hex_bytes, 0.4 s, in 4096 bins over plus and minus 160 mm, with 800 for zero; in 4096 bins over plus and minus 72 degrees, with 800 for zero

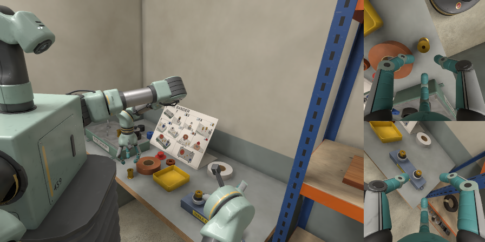R 160 444 514, 23 57 79, 96 0 -28, 72, tips 0 -44 147, 38 22 147, -38 22 147. L -236 598 965, 0 100 1, -67 1 -74, 48, tips 0 32 147, 28 -16 147, -28 -16 147. Base. Camera 1486, 2 36 93, 100 -5 0

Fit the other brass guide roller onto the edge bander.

8008008008008008007ED8008008008008008008008008008C085A8E57FC8067B1AA3800800800800800800800800800800800800
